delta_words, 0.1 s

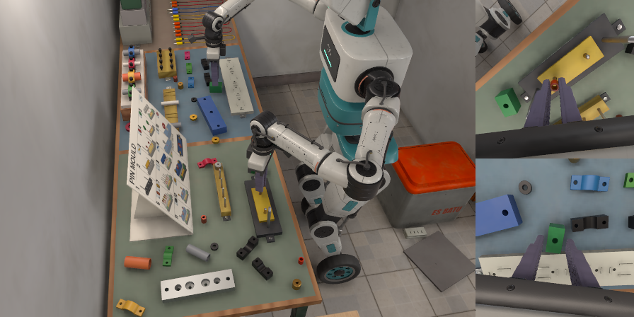R -91 1052 1440, 0 100 0, 3 0 100, 40. L 73 1039 863, 0 100 0, -35 0 -94, 15. Base. Camera 1110, 0 73 69, 100 0 0

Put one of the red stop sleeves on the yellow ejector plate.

R right 0 L left 1 down 8 tipaway 0 close 14
